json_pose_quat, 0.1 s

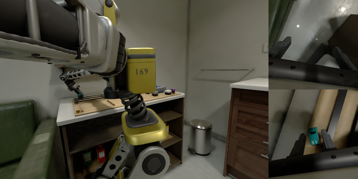R 373 -670 857, -37 -43 -82, -76 65 0, 42. L 403 364 927, 0 0 -100, -65 76 0, 110. Base. Camera 25 505 1075, -14 -97 -18, -99 15 -4
{"right": {"position": [0.373, -0.670, 0.857], "rotation": [0.271, 0.397, -0.868, 0.126], "gripper": 0.042}, "left": {"position": [0.403, 0.364, 0.927], "rotation": [0.000, 0.347, -0.938, 0.000], "gripper": 0.110}, "base": [0.000, 0.000, 0.000]}

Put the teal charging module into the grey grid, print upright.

{"right": {"position": [0.373, -0.669, 0.850], "rotation": [0.271, 0.397, -0.868, 0.125]}}
